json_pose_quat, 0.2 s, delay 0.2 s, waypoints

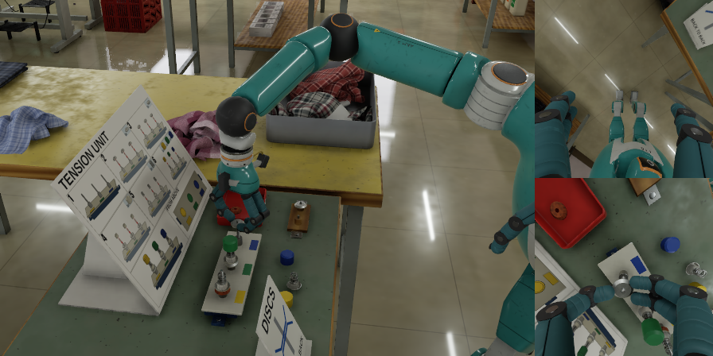R 508 -486 78, 0 0 -100, -22 98 0, 18, tips 0 -20 130, 12 15 131, -12 16 131. L 435 63 284, 0 0 -100, 0 -100 0, 126, tips 0 75 145, 12 -74 147, -12 -74 147. Camera 1033 243 734, -54 -66 -52, -77 63 0
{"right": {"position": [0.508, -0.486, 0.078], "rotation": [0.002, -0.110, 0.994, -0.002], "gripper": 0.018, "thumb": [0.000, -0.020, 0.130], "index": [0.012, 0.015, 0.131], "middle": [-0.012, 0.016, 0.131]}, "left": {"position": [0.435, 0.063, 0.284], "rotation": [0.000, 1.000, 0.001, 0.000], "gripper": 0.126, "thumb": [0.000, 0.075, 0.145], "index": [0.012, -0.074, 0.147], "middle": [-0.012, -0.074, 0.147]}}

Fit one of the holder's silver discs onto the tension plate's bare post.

{"right": {"position": [0.508, -0.486, 0.047], "gripper": 0.004, "thumb": [0.000, -0.015, 0.127], "index": [0.012, 0.011, 0.129], "middle": [-0.012, 0.010, 0.128]}, "left": {"rotation": [0.000, 1.000, 0.002, 0.000]}}
